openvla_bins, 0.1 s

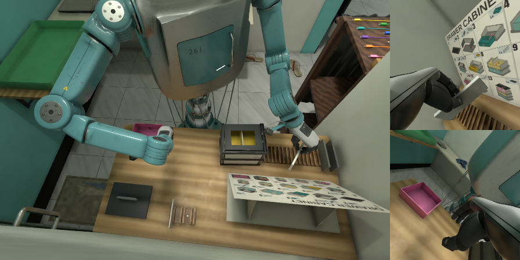R -106 59 790, 6 48 88, 5 -88 48, 48, tips 15 15 124, 21 78 125, 4 78 125. L 389 71 745, 21 51 84, -79 -42 45, 2, tips 15 -38 124, 21 -55 125, 4 -55 125. Base. Camera 878, -6 -48 -88

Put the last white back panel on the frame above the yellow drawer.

128 128 128 128 128 128 127 128 128 128 128 128 128 128 128 128 117 129 122 130 134 138 0 128 128 128 128 128 128 128 128 128 128 128 128
